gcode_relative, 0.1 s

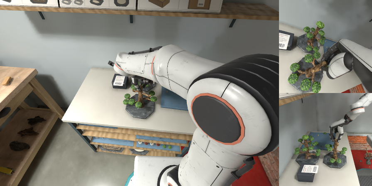R 557 169 222, 0 0 -100, 82 -57 0, 15, tips 22 49 176, 34 86 178, 8 84 178, -15 61 80, -31 59 72. Base. Camera 19 160 786, 65 2 -76, 3 -100 0

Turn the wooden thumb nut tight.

G91 G1 X0.4 Y0.0 Z0.1 A0.0 B0.0 C-5.9 S0.2
